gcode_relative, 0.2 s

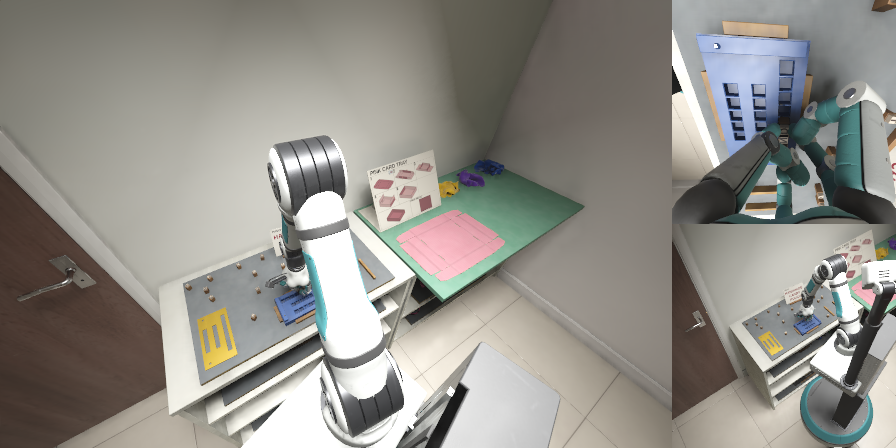R 454 -157 57, 5 -1 -100, 40 -92 3, 29, tips 0 28 100, 25 -8 109, 8 9 147, -16 22 108, -10 -5 146. Base. Camera 0 126 854, 51 -53 -67, -72 -69 0

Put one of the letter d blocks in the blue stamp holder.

G91 G1 X0.2 Y-0.2 Z-1.7 A0.0 B0.0 C0.0 S13.7
